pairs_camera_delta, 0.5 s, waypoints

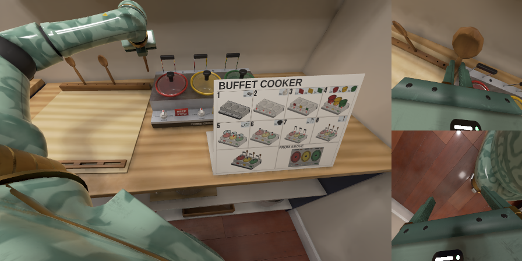R 277 767 534, -13 79 60, -87 -38 32, 110. L -223 -333 591, -22 -15 96, 96 -21 19, 12. Base. Head 30 50. Camera 1309, 0 -64 -77

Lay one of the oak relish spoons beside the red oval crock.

R: position x=+0 y=+0 z=+0 | L: position x=+139 y=-28 z=+12 rotation rx=+0.0 ry=-2.1 rz=-1.5 grip=-4 | base forward=+0 left=+0 turn_left=+0.0
